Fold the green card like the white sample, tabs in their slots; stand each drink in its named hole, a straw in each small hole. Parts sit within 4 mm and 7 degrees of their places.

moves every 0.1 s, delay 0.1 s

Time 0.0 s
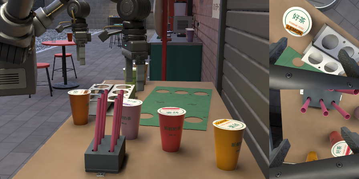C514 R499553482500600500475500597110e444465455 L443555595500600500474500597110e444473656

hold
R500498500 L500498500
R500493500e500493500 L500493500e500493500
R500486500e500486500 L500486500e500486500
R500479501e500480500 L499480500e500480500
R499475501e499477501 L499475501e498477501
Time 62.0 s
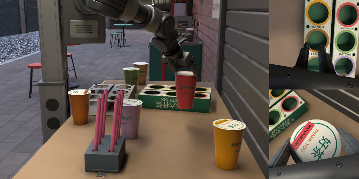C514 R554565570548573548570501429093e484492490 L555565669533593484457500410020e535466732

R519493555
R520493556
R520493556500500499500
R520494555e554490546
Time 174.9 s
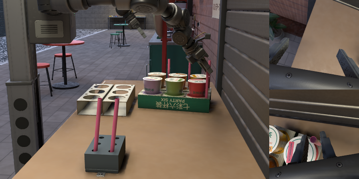C514 R585569615561578517526500403025e510489557 L518542772561579501501501400104e425480805

hold
R500493501
R500483500
R495474493
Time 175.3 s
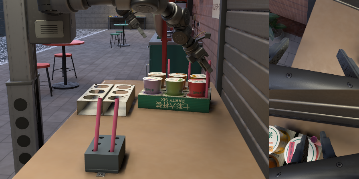C514 R585567615561578517526500403025e510488557 L518542772561579501501501400104e425480805

R484473480500502500500
R473479465500503500500
R464488453500503501500
R460495446500504502500
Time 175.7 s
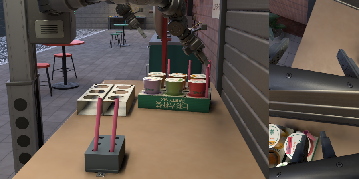C514 R577558606561577515523500403025e506482548 L518542772561579501501500400104e425480805

R459498444500504502500e469492448
R458499444500504502500e465496448
R457498444500504502500e460499448
R457498445500504502500e455501450
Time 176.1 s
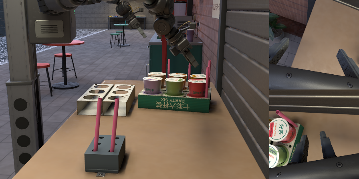C514 R561556584560579512518501402025e494479526 L518542772561579501501500400104e425480805

R457498444500504502500e452502453
R457498444500504502500
R458497444499504501500
R457498444499504501500
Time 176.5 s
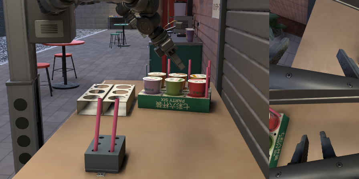C514 R542555560559580508512501401025e469481503 L518542772561579501501500400104e425480805

R458498444500504502500
R458498445500504502500
R458497445500504502500
R458497446500504501500
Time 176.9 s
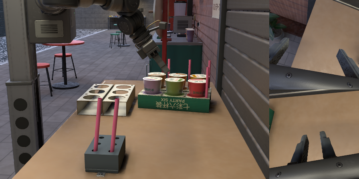C514 R524554538558581505507501400025e441488491 L518542772561579501501500400104e425480805

R458497445500505501500
R458498446499505502500e434529496
R459498446499504502500
R459498446500504502500
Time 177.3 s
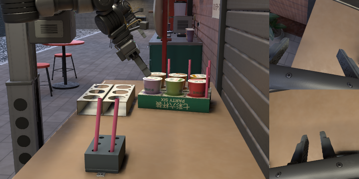C514 R509553518557582501501501400025e419496489 L518542772561579501501500400104e425480805

R459498445500504502500e445511508
R459498446500504501500e450502510
R458497445499504501500e455492510
R460497447499504501500e463493510
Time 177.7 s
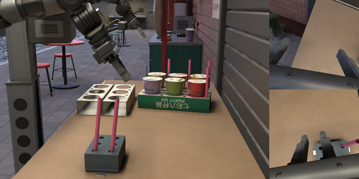C514 R490552494556583498495501400025e392502493 L518542772561579501501501400104e425480805

R464500451499504501500e470499510
R472506462500503501500
R481514475500502501500
R490514487
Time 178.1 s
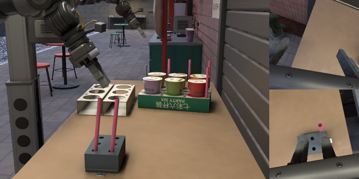C514 R478554478554584496492501400025e382502497 L518542772561579501501501400104e425480805

R496508495
hold
hold
R500507500500501501505
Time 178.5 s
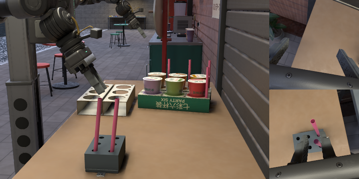C514 R477556477554584496491501400025e382502497 L518542772561579501501501400104e425480805

R499514500
R499519500
R498519500e497510503
R498518501
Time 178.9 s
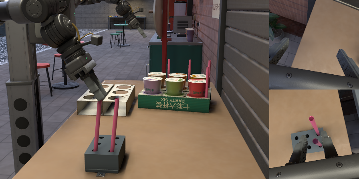C514 R477562477553584495490501400030e381504497 L518542772561579501501501400104e425480805

R498515501
R499509500
R499504500
hold
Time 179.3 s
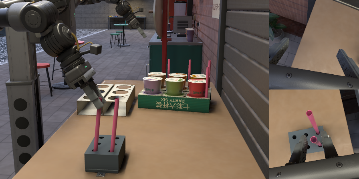C514 R476567477554584495490501400030e381506498 L518542772561579501501501400104e425480805

hold
hold
R500499500500500500479
hold
hold
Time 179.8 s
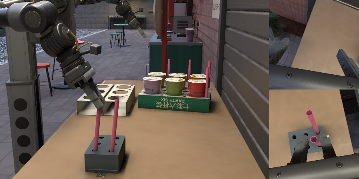C514 R476567477554584495490501400019e381506498 L518542772561579501501501400104e425480805

hold
R501496500
R501488500
R502477500
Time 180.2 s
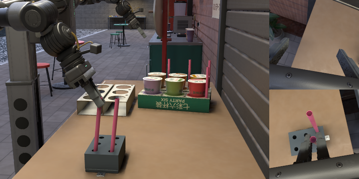C514 R476565477554584495490501400011e381505498 L518542772561579501501501400104e425480805

R502468500e503490497
R508464507501499499500e508490495
R517467521502498498500e511490494
R527476537504496497500e513484493
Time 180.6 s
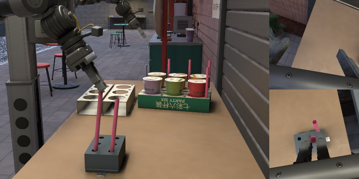C514 R478553478554584496491501400011e382502497 L518542772561579501501501400104e425480805

R534487551506494496500
R538495558507493495500
R539498562507492494500
R539498560507492494500e530504492
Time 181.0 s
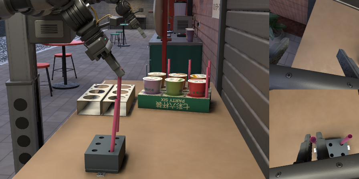C514 R492548499559580507499509400011e389498494 L518542772561579501501501400104e425480805

R539498561507493494500e534503492
R539497561508493494500e539500493
R538497561508493494500
R538497561507492494500
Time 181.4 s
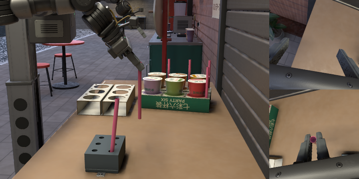C514 R508547523564574521510519402011e403498490 L518542772561579501501501400104e425480805

R538498561507492494500
R538497561507492494500
R538497560507493494500
R538497560507493494500
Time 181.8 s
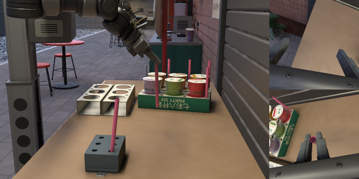C514 R523546548566567534522526406011e423493489 L518542772561579501501501400104e425480805

R538497560507493494500
R538497561507493494500
R538497559507493494500
R538497560508493494500
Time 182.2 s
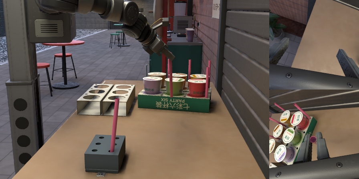C514 R538545572567558547533533412011e448489493 L518542772561579501501501400104e425480805

R538496558507493494500e557500529
R532502550506495495500e549503528
R522513539504497496500e537508524
R512522526
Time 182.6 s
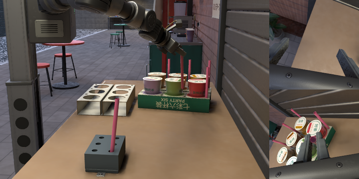C514 R552546594566549557543538418011e470489504 L518542772561579501501501400104e425480805

R507522517
R504517509500500499500
R502509504
hold
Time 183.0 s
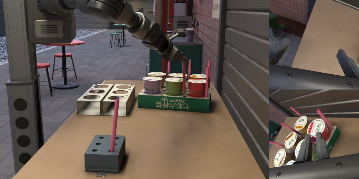C514 R555554600566547558544539419011e479494510 L518542772561579501501501400104e425480805

hold
hold
R500504500
R500509500
R499510499
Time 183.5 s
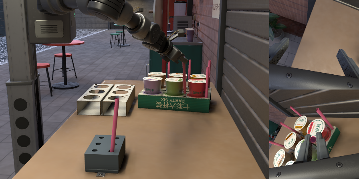C514 R555554600566547558544538419011e479494510 L518542772561579501501501400104e425480805

R499507498
R499504496
R499503496499499500500
R499502498498499500500
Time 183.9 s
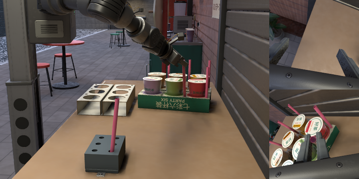C514 R554557600566547558544538419011e478496510 L518542772561579501501501400104e425480805

R501500503496500501500
R503498512492500503500
R505494519487500504500
R506492525484500504500
